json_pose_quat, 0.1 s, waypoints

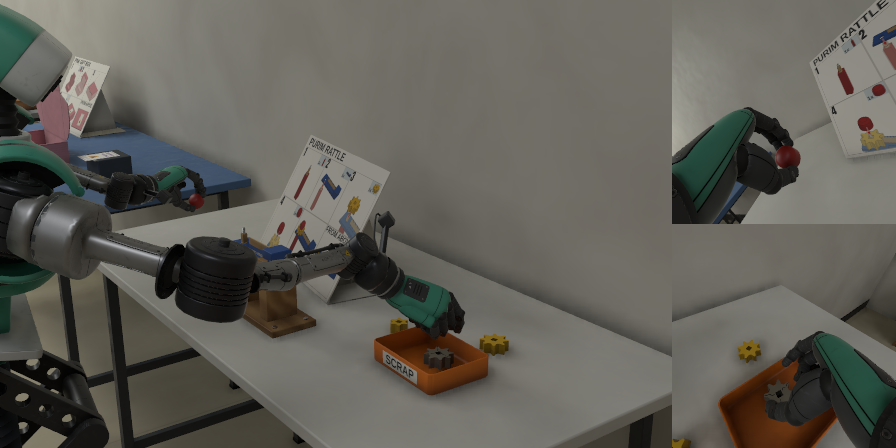R 716 -230 840, 41 36 -84, 67 -75 1, 33, tips 15 13 124, 15 80 125, 6 43 73, -10 40 63, -22 40 57. L 490 490 913, 58 36 -73, -62 -38 -68, 24, tips 15 -27 124, 24 -66 126, 7 -67 125, -10 -43 56, -22 -42 51. Base. Camera -16 -1459 1484, 38 87 -31, 91 -41 -2
{"right": {"position": [0.716, -0.230, 0.840], "rotation": [0.099, -0.895, -0.342, -0.268], "gripper": 0.033, "thumb": [0.015, 0.013, 0.124], "index": [0.015, 0.080, 0.125], "middle": [0.006, 0.043, 0.073], "ring": [-0.010, 0.040, 0.063], "little": [-0.022, 0.040, 0.057]}, "left": {"position": [0.490, 0.490, 0.913], "rotation": [0.321, -0.811, 0.455, -0.180], "gripper": 0.024, "thumb": [0.015, -0.027, 0.124], "index": [0.024, -0.066, 0.126], "middle": [0.007, -0.067, 0.125], "ring": [-0.010, -0.043, 0.056], "little": [-0.022, -0.042, 0.051]}, "base": [0.000, 0.000, 0.000]}

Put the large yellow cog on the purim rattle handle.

{"right": {"position": [0.716, -0.230, 0.841], "rotation": [0.095, -0.896, -0.340, -0.268], "gripper": 0.034, "middle": [0.006, 0.043, 0.074], "ring": [-0.010, 0.041, 0.065], "little": [-0.021, 0.040, 0.058]}, "left": {"position": [0.490, 0.490, 0.914], "rotation": [0.319, -0.814, 0.452, -0.177], "gripper": 0.009, "thumb": [0.017, -0.047, 0.119], "index": [0.022, -0.055, 0.122], "middle": [0.006, -0.060, 0.122], "ring": [-0.011, -0.042, 0.056], "little": [-0.021, -0.041, 0.051]}, "base": [0.000, 0.000, -0.001]}
